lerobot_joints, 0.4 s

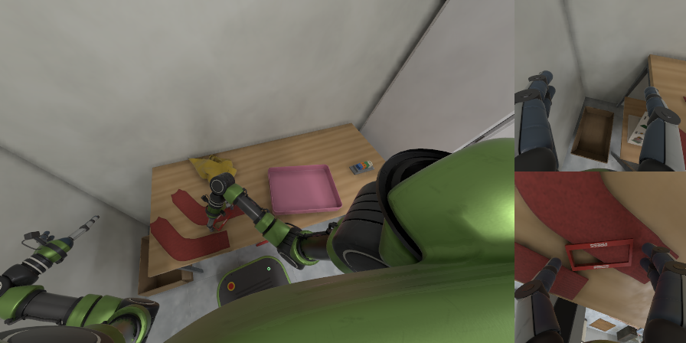R joints -29 5 100 41 -105 96, 405 35 29, 0 0 -100, 56 -83 1, 116, tips 0 -67 146, 12 66 146, -12 66 146. L joints 58 12 98 69 -104 35, 519 549 171, 86 8 -51, 8 -100 -2, 126, tips 0 75 145, 12 -74 147, -12 -74 147. Torso joints 608. Base. Camera 98 -24 821, 51 -21 -84, -37 -93 0
{"right_j1.pos": -28.5, "right_j2.pos": 5.2, "right_j3.pos": 100.1, "right_j4.pos": 41.2, "right_j5.pos": -105.2, "right_j6.pos": 95.6, "right_grip.pos": 92, "right_thumb_x.pos": 0.0, "right_thumb_y.pos": -66.8, "right_thumb_z.pos": 145.6, "right_index_x.pos": 11.5, "right_index_y.pos": 65.8, "right_index_z.pos": 146.5, "right_middle_x.pos": -11.5, "right_middle_y.pos": 66.2, "right_middle_z.pos": 146.3, "left_j1.pos": 57.7, "left_j2.pos": 11.8, "left_j3.pos": 97.6, "left_j4.pos": 69.1, "left_j5.pos": -103.8, "left_j6.pos": 35.2, "left_grip.pos": 100, "left_thumb_x.pos": 0.0, "left_thumb_y.pos": 75.2, "left_thumb_z.pos": 145.4, "left_index_x.pos": 11.5, "left_index_y.pos": -74.1, "left_index_z.pos": 146.5, "left_middle_x.pos": -11.5, "left_middle_y.pos": -74.1, "left_middle_z.pos": 146.5, "t1.pos": 607.6, "forward.pos": 0.0, "left.pos": 0.0, "turn_left.pos": 0.0}

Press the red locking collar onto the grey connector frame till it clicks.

{"right_j1.pos": -28.4, "right_j2.pos": 4.5, "right_j3.pos": 98.4, "right_j4.pos": 40.8, "right_j5.pos": -103.3, "right_j6.pos": 93.9, "right_grip.pos": 92, "right_thumb_x.pos": 0.0, "right_thumb_y.pos": -66.1, "right_thumb_z.pos": 145.6, "right_index_x.pos": 11.5, "right_index_y.pos": 65.8, "right_index_z.pos": 147.1, "right_middle_x.pos": -11.5, "right_middle_y.pos": 65.3, "right_middle_z.pos": 146.9, "left_j1.pos": 57.7, "left_j2.pos": 11.8, "left_j3.pos": 97.6, "left_j4.pos": 69.1, "left_j5.pos": -103.8, "left_j6.pos": 35.2, "left_grip.pos": 100, "left_thumb_x.pos": 0.0, "left_thumb_y.pos": 75.2, "left_thumb_z.pos": 145.4, "left_index_x.pos": 11.5, "left_index_y.pos": -74.1, "left_index_z.pos": 146.5, "left_middle_x.pos": -11.5, "left_middle_y.pos": -74.1, "left_middle_z.pos": 146.5, "t1.pos": 607.6, "forward.pos": 0.0, "left.pos": 0.0, "turn_left.pos": 0.0}
